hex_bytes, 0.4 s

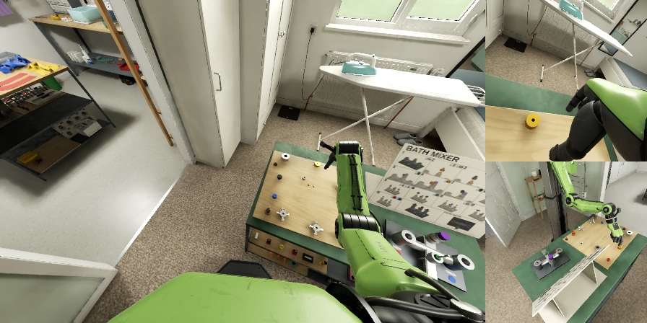R 433 637 479, -5 100 4, 71 0 71, 44, tips 15 6 124, 15 87 125, 6 43 74, -10 40 66. Base. Camera 734, 0 80 60, 100 0 0

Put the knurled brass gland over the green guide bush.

9E88989DE80E89D73AC2E7FE8677FB8007887F9800800800800800800800800800
